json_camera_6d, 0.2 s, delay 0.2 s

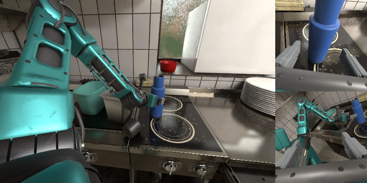R 256 11 2, -70 -12 70, 70 10 71, 94. L 76 34 558, 46 4 88, 86 22 -46, 94. Camera 428, 0 -90 -43
{"right": {"position": [0.256, 0.011, 0.002], "rotation": [0.158, -0.987, -0.017, 0.698, 0.100, 0.709], "gripper": 0.094}, "left": {"position": [0.076, 0.034, 0.558], "rotation": [0.214, -0.975, -0.063, 0.860, 0.218, -0.462], "gripper": 0.094}}

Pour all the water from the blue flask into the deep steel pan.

{"right": {"position": [0.256, 0.011, 0.003], "rotation": [0.158, -0.987, -0.016, 0.698, 0.100, 0.709], "gripper": 0.094}, "left": {"position": [0.100, 0.036, 0.603], "rotation": [0.213, -0.975, -0.063, 0.859, 0.218, -0.463], "gripper": 0.094}}
